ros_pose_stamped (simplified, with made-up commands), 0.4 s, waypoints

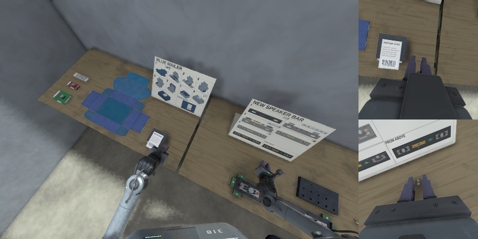R 224 -575 39, 57 -54 -62, -69 -73 0, 22. L 351 69 173, 49 -31 -82, -53 -85 0, 16. Base. Head -4 68. Camera 217 -4 946, 37 -3 -93, -7 -100 0
right_pose: {position: {x: 0.2243, y: -0.5750, z: 0.0391}, orientation: {x: 0.836, y: -0.331, z: 0.406, w: 0.162}}
right_gripper: {position: 0.0225}
left_pose: {position: {x: 0.3515, y: 0.0693, z: 0.1733}, orientation: {x: 0.916, y: -0.266, z: 0.289, w: 0.084}}
left_gripper: {position: 0.0161}
base: {forward: 0.0000, left: 0.0000, turn_left: 0.000}
head: {pan: -0.070, tilt: 1.185}

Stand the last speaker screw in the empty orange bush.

right_pose: {position: {x: 0.2310, y: -0.5774, z: 0.0228}, orientation: {x: 0.835, y: -0.333, z: 0.407, w: 0.165}}
left_pose: {position: {x: 0.3518, y: 0.0696, z: 0.1735}, orientation: {x: 0.916, y: -0.266, z: 0.289, w: 0.083}}
base: {forward: 0.0001, left: 0.0001, turn_left: 0.000}
